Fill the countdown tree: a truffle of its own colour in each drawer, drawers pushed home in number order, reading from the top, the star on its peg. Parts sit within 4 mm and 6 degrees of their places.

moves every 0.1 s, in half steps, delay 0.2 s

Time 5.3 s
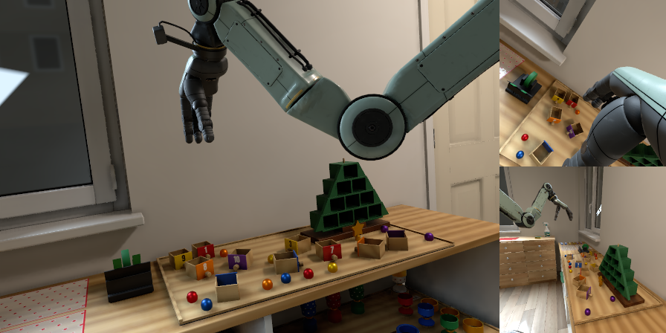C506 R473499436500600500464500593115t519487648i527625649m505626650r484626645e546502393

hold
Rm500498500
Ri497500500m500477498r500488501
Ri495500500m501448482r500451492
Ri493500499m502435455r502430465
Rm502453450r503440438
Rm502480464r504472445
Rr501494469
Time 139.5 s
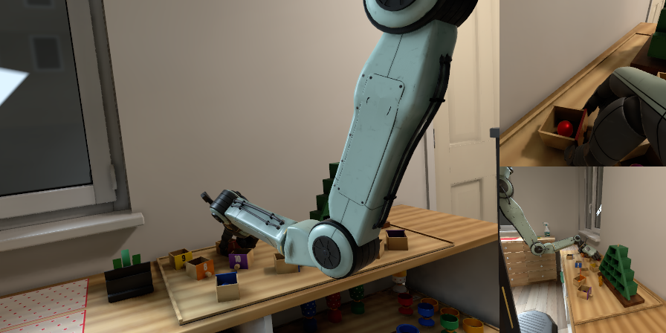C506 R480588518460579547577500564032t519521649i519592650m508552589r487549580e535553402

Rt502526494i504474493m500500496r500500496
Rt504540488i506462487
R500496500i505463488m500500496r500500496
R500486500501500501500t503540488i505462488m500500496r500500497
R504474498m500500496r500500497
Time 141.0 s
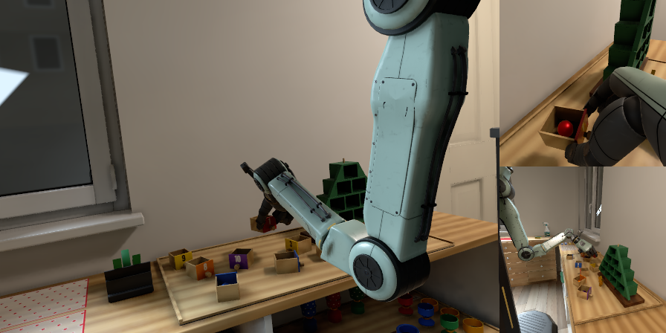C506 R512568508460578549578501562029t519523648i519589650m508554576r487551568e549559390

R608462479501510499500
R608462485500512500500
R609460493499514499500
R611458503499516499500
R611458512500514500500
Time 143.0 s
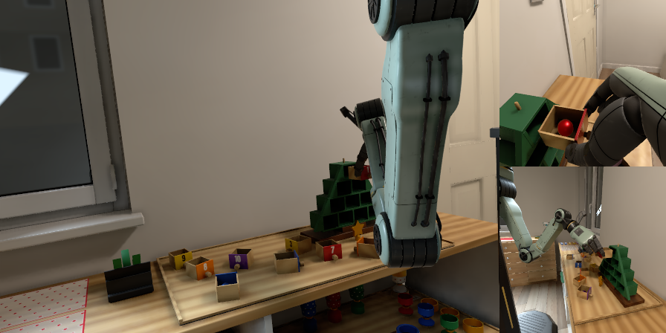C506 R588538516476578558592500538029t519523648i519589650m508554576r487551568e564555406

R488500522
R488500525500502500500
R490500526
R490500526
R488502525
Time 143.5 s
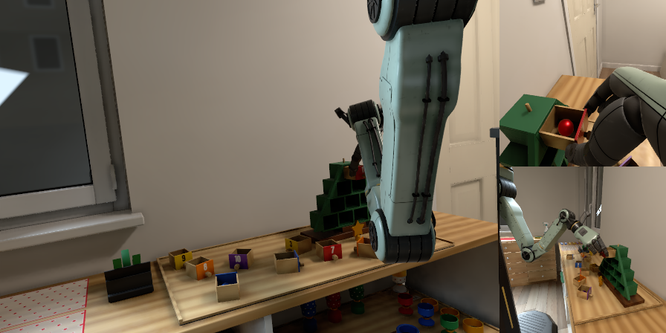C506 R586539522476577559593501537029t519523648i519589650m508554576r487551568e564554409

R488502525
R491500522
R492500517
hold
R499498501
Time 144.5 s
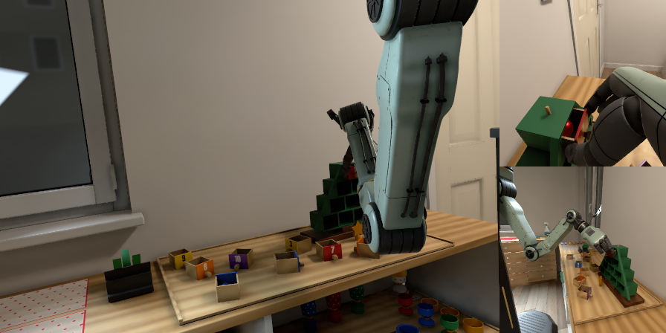C506 R582539529476577559593501537029t519523648i519589650m508554576r487551568e563552415

Ri500501500
hold
Rt501500500i500501500
Rt500498500i500502500
R500500500t500493500i500506500m500499504r500499503
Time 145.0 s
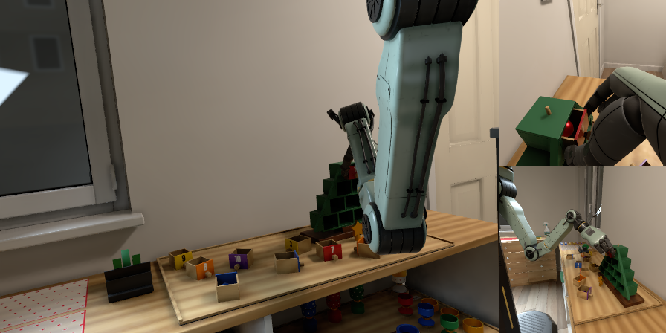C506 R582539529476577559593501537033t519521649i519591650m508554576r487551568e563552415

Rt500492500i500507500m500500507r500498507
Rt500496500i500505500m500500507r500497508
Ri500501500m500500507r500498508
Rt500501500i500499500m500499506
R501500499t500501500m500499505r500500503
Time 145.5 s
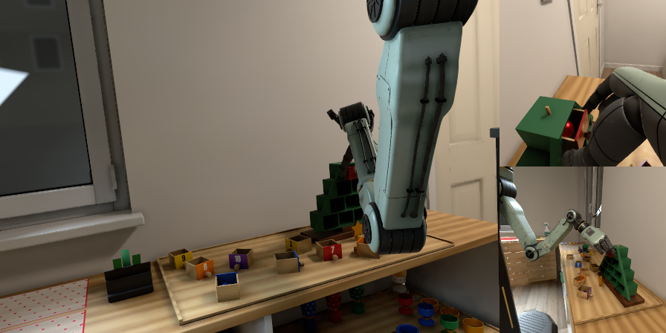C506 R582539529476577559593501537043t519514649i519598650m508553583r487549575e563552414

R504500490
R506498481m500500502r500500501
R503494473500498500500
R497492468499494499500
R480492468497490497500
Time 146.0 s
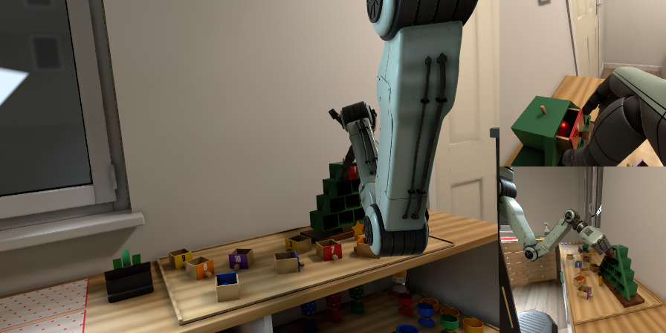C506 R583539526476577559593501537041t519515649i519598650m508552589r487548579e563552413

R465492476497490497500
R469494496499492499500
R479498514
R488500522
R490500523
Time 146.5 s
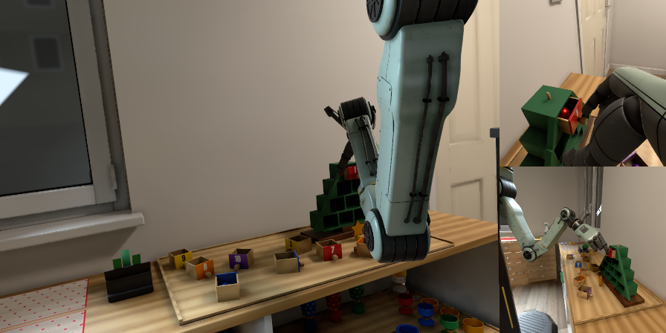C506 R577537521473578556590500544041t519515649i519598650m508552590r487548579e562554410

R491498522
R492500520
R495500512
hold
Ri501500500
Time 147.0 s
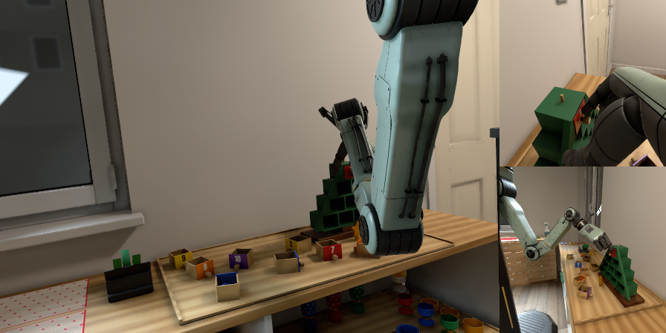C506 R575537527473579556590500544041t519515649i519597650m508552590r487548579e561552414

hold
hold
Ri501501500
hold
hold
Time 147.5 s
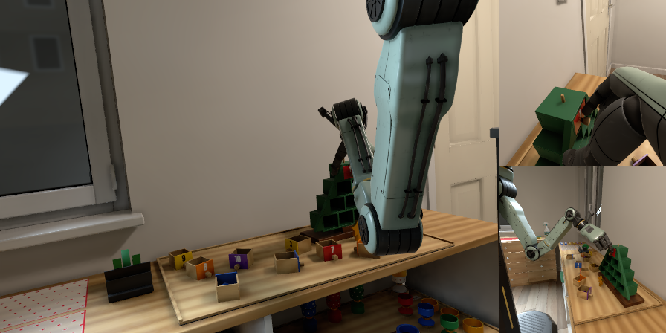C506 R574537527473579556590500543041t519515649i519597650m508552590r487548579e561552414

Ri501501500
hold
Ri502501500
hold
R501500496t500497500i502504501
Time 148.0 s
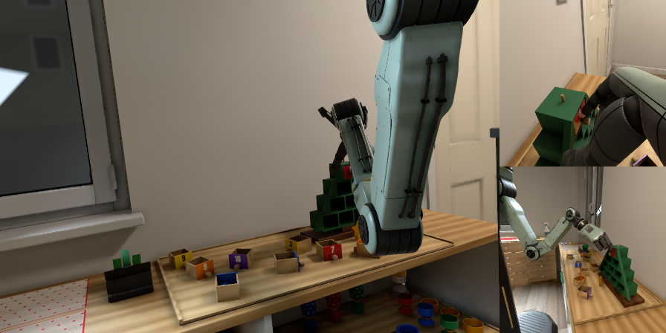C506 R574537527473579556590500543041t519515649i519597650m508552590r487548579e561552414

R506500484i501505501
R501504472501496496500
R485508457504488490500i499500500
R465516446505476486500
R446528437503464484500
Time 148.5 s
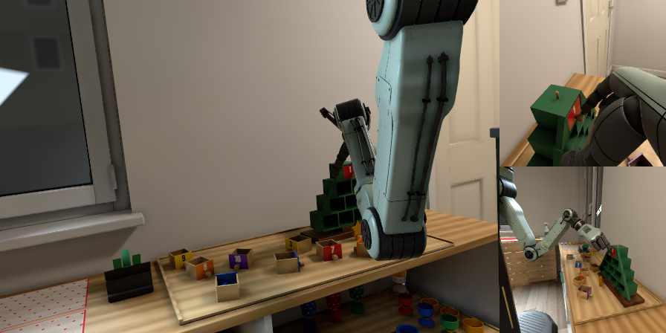C506 R575537523474579556589497546046t519512649i521602651m508552590r487548579e561553411

R436540434502456486500
R432548435499450489500
R430554437497448492500
R431560440494448495500
R429564444491448498500
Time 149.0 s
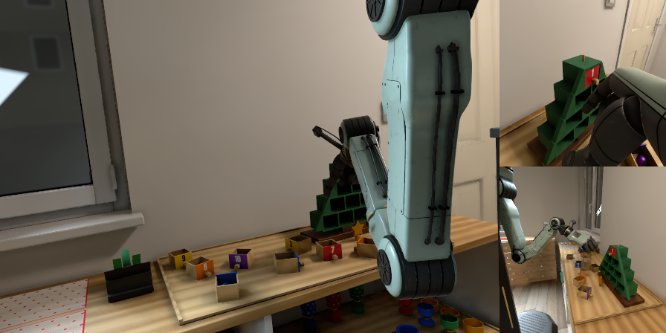C506 R558547505465582545564486575045t519512649i520601650m508552590r487548579e559559388

R428564448490448502500
R428564451490450505500
R428562454489452509500
R430558458489456512500
R437550465491462513500
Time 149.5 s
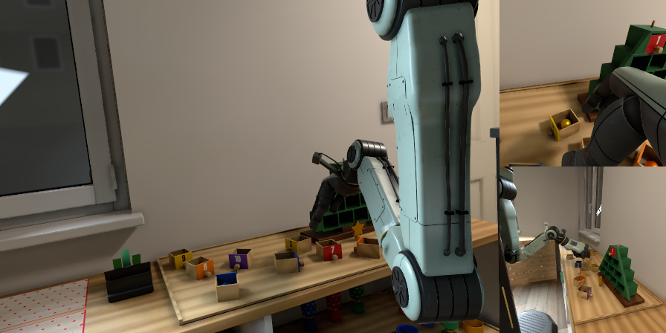C506 R538565488450585518522492597045t519512649i520601650m508552590r487548579e559560372

R451540474491474513500
R468530485492486512500
R484520491495494509500
R496510496
hold
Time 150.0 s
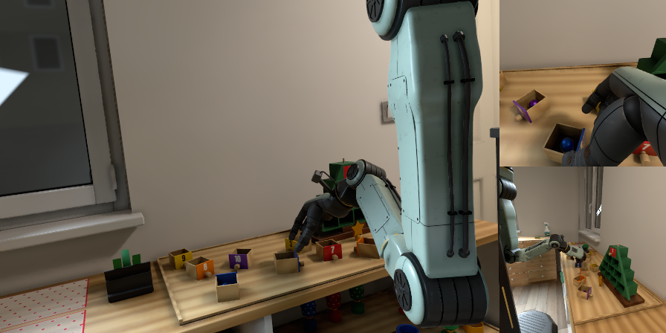C506 R524576480439579498497500600045t519512649i520601650m508552590r487548579e559560370

hold
R499508501
R500520500
R500530500
R500536500501502499500
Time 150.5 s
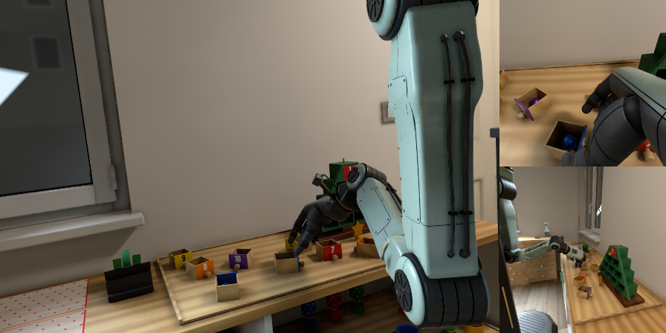C506 R523578480438579497497501600045t519512649i520601650m508552590r487548579e558560369

R500534500
R499528499
R500522500
R500514500
R500508500
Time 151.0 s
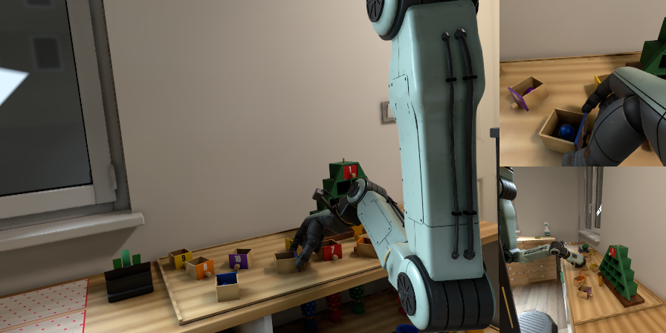C506 R523587480439579498497500600045t519512649i520601650m508552590r487548579e558560366

hold
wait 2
Rt500504500i499498499
Rt500505500i499497499
Rt501505500i500496500
Rt500505500i500495500
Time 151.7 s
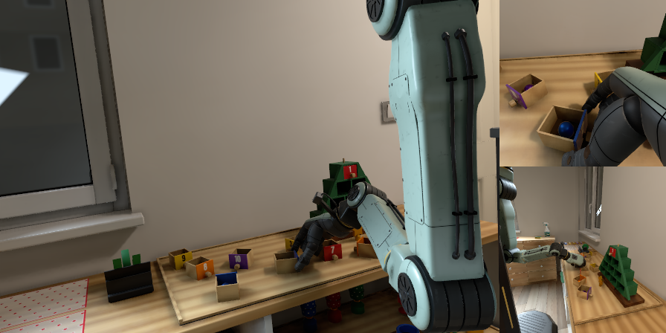C506 R523588480439579498497500600045t519512649i520600650m508552590r487548579e558560366

Rt500504500i500495500
Rt500504500i500495500
Rt500504500i500495500
Ri500495500
Rt500499500i500499500
